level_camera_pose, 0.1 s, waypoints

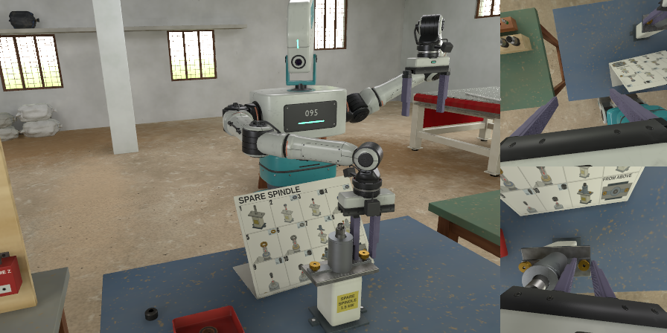R 273 515 904, 0 100 0, 99 0 14, 35. L 550 212 1264, 0 100 0, -94 0 -33, 128. Base. Camera 689, -1 29 96, 100 4 0
R568629476500600500599500514035 L637553566500600500406500467128 B500500500

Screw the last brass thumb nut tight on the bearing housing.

R568629476500600500590500543000 L638553566
